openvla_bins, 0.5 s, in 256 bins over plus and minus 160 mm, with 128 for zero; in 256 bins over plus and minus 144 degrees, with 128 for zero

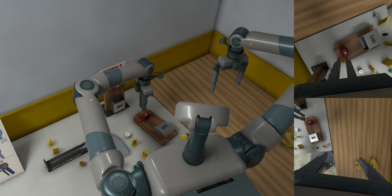R 367 -60 1428, -5 72 69, 93 -22 30, 128. L -22 43 1600, -5 73 68, 40 64 -65, 20. Base. Camera 1239, 5 -72 -69

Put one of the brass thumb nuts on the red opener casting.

128 128 128 128 128 128 255 152 132 150 129 113 113 0 128 128 128
